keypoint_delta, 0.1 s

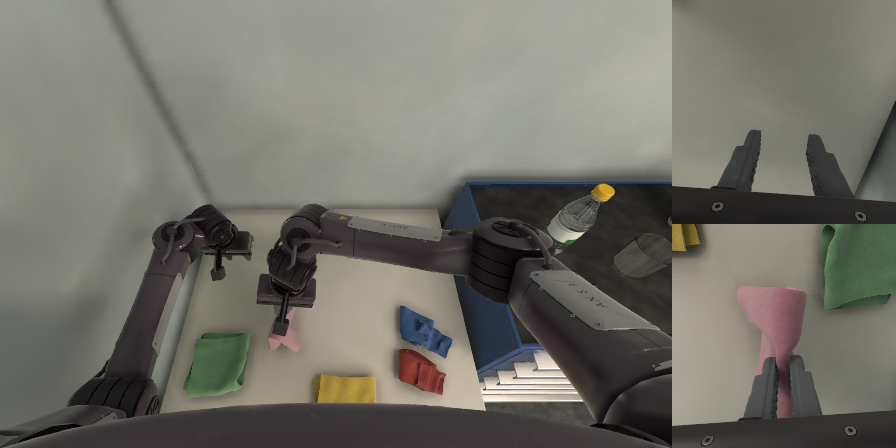R -118 681 253, -22 98 0, -98 -22 -1, 10. L -257 731 415, 0 98 21, -100 0 1, 39. Base. Head 0 54. Camera 1641, 0 82 58, 100 0 0

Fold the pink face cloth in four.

R505503496470494500480490500 L501500500 B500500500
